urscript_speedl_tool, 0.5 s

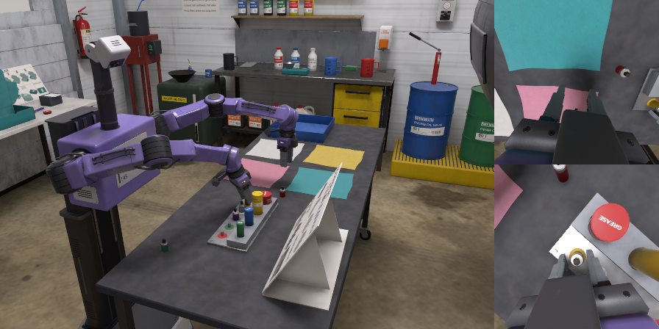R -16 776 1441, 30 94 16, 48 0 -87, 38. L 159 710 1645, 0 100 0, -51 0 -86, 44. Base. Camera 817, -1 40 92, 100 2 0

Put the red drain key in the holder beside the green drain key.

speedl(in_tool([-0.053, 0.023, -0.115, -0.03, -0.07, 0.08]), a=5) # right
rq_move(144) # right
speedl(in_tool([0.009, 0.026, 0.000, 0.00, 0.00, 0.00]), a=5) # left
rq_move(136) # left
set_base([0.000, 0.000, 0.000])
